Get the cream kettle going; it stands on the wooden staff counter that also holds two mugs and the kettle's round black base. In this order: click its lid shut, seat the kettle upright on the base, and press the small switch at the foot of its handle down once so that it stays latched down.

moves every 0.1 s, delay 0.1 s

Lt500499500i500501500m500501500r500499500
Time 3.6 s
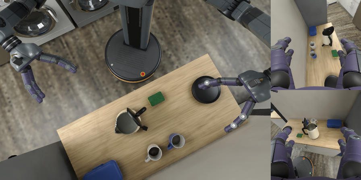C582 R416670279559552439423513437152t522413676i522587676m478587676r478413676e367705398 L568663255429554455464527589151t522588676i522412676m478412676r478588676e608691372

L495504500t500495500i500505500m500505500r500495500
L486509500502499501500t500494500i500506500m500506500r500494500
L475517499503499501500t500489500i500512500m500512500r500488500
L466524499504498501500t500490500i500512500m500512500r500488500
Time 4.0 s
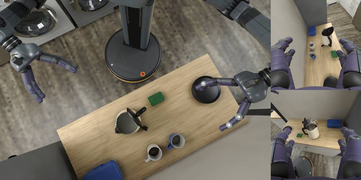C582 R417670279559552439423513437152t522413676i522587676m478587676r478413676e367705398 L563667255428554456463524590140t522580676i522420676m478420676r478580676e607692374

L459528499505498501500t500492500i500511500m500511500r500489500
L456530499505498502500t500494500i500511500m500511500r500489500e498501510
L456531498505498502500t500495500i500511500m500511500r500489500e500499509
L456531499505497502500t500494500i500511500m500511500r500489500e501498506
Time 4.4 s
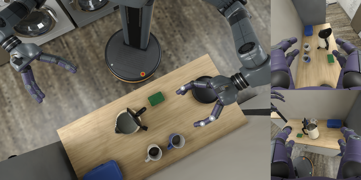C582 R416670279559552439423513437152t522413676i522587676m478587676r478413676e367705398 L544680254429556458460516590115t522569676i522435676m478435676r478565676e606693378

L456531499505497502500t500493500i500511500m500511500r500489500
L456531499505498501500t500492500i500511500m500511500r500489500
L456531498505498501500t500491500i500512500m500512500r500488500
L456531498504497502500t500491500i500512500m500512500r500488500
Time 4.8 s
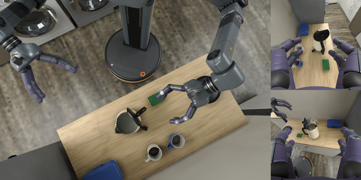C582 R416670279559552439423513437152t522413676i522587676m478587676r478413676e367705398 L525694254429558460456508590092t522560676i522449676m478449676r478551676e608691376

L458530498504497502500t500491500i500512500m500512500r500488500
L459528499504498502500t500491500i500512500m500512500r500488500e507491483
L466523499504498501500t500490500i500512500m500512500r500488500e506492483
L477517499503498501500t500488500i500505500m500505500r500495500e502496487
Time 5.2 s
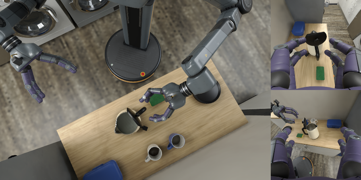C582 R416670279559552439423513437152t522413676i522587676m478587676r478413676e367705398 L507706254429559462453501588065t522548676i522463676m478463676r478537676e610688370

L487510499t500488500i500505500m500505500r500495500
Lt500488500
Lt500496499i500509498m500509498r500491498
Lt500489496i500520494m500520494r500480494
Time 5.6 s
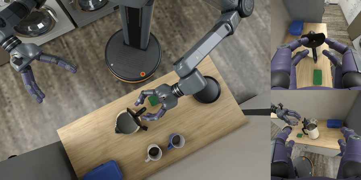C582 R416670279559552439423513437152t522413676i522587676m478587676r478413676e367705398 L504709254429559461452500588045t522534676i522469676m478469676r478531676e610687368

Lt500498500i500499500m500499500r500501500
L496501496500499500500
L489503491500497500500
L483505487500496500500
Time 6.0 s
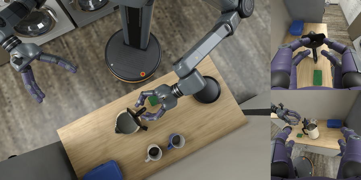C582 R416670279559552439423513437152t522413676i522587676m478587676r478413676e367705398 L502709252430559460451500587043t522532676i522470676m478470676r478530676e610687365

L481506485500496500500
L479506483500495500500
L478507482500495500500
L476509482500495500500
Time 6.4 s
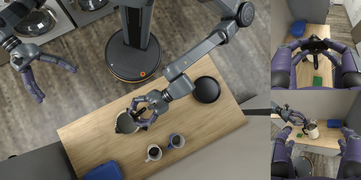C582 R416670278559552439423513437152t522413676i522587676m478587676r478413676e367705398 L493712244433559456445500584044t522532676i522469676m478469676r478531676e608688354

L475511480500494500500
L476514481499495501500
L478518484499497501500
L482520487500498500500
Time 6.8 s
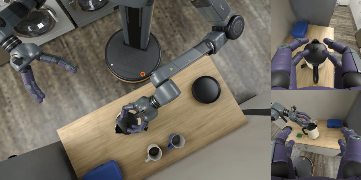C582 R416670278559552439423513437152t522413676i522587676m478587676r478413676e367705398 L483719236436559451440500580044t522532676i522469676m478469676r478531676e599697346

L487520490500498500500
L492519493
L496517497
L499514499
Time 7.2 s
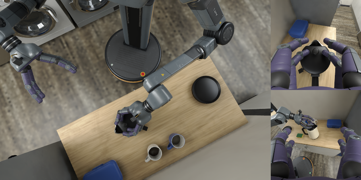C582 R416670279559552439423513437152t522413676i522587676m478587676r478413676e367705398 L478726233436559450438500579044t522532676i522469676m478469676r478531675e593702345

L500517501
L500518501
L501516500
Lr500502502
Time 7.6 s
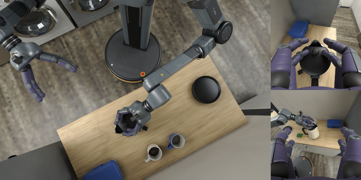C582 R416670279559552439423513437152t522413676i522587676m478587676r478413676e367705399 L478727233436557449438500579044t522532676i522469676m478468676r478530675e593703345

hold
Lm500501501r500503502
L501510500502500497500
L501500500503499496500r500503502
L504491503504500495500m500501500r500504502
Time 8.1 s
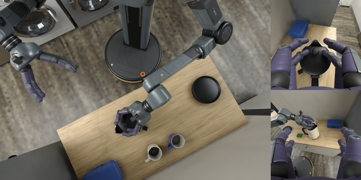C582 R416670279559552439423513437152t522413676i522587676m478587676r478413676e367705399 L478727233437560450438500578044t522532676i522469676m478468676r478531676e592702344

L508482506503500496500m500501500
L516481513502500497500r500501500e518483503
L525491522r500498499e527479518
L531497526e528479530
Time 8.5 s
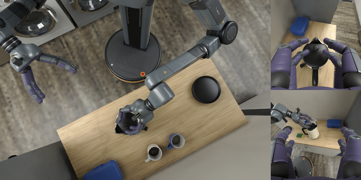C582 R416670278559552439424513437152t522413676i522587676m478587676r478413676e367705398 L485721238440564452438500578044t522532676i522469676m478469676r478533677e600696346

L531500526e518492540
L531501526m500499500e503508548
L533507527500500500500e489521559
L535515529e486518563
